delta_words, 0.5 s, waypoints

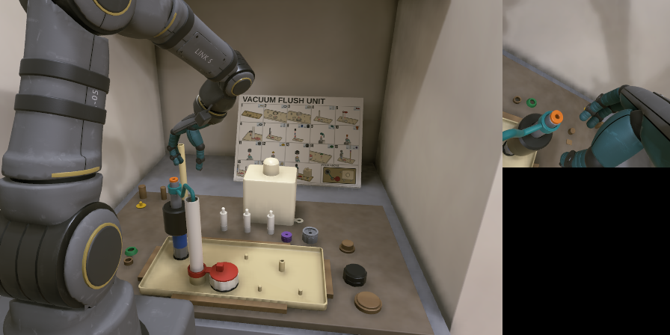R -131 292 698, 0 100 0, -85 0 52, 43, tips 13 12 105, 18 67 105, 4 68 105. Base. Camera 541, 0 40 92, 100 0 0

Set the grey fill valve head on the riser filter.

R right 144 down 61 away 12 cw 12 open 4t500498500i500501500m500501500
